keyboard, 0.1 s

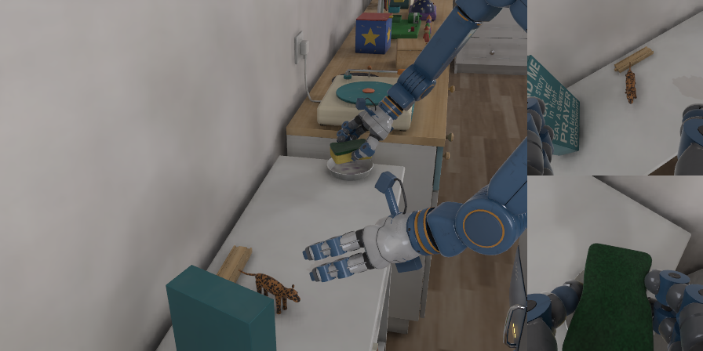R 196 604 1281, -71 70 -11, -24 -10 97, 49, tips 0 -37 116, 15 35 118, -16 36 118. L 102 476 662, -69 52 50, 67 21 71, 115, tips 0 72 116, 15 -71 117, -15 -71 117. Camera 681, -2 47 88, 100 5 0

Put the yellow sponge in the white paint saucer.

R> f1 w1 x15
